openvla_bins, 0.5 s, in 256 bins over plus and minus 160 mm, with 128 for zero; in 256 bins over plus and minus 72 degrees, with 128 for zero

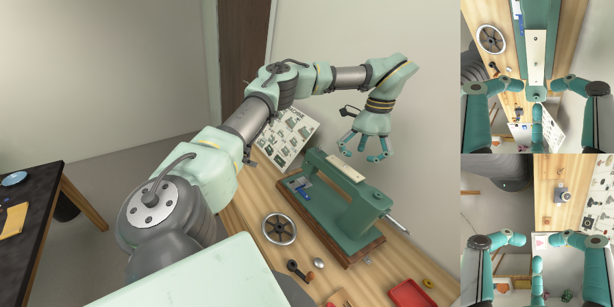R 402 416 -10, 1 76 65, 100 6 -7, 40, tips 0 -28 133, 24 14 133, -24 14 133. L 401 7 569, 6 83 55, 57 -48 66, 45, tips 0 31 132, 27 -16 133, -26 -15 132. Base. Head 65 41. Camera 707, 0 -76 -65

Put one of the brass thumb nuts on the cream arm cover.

128 128 128 128 128 128 72 128 128 128 128 128 128 128 128 128 128 128 128 128 128 128 116 128 139 136 138 123 136 118 122 136 128 128 128 128 128
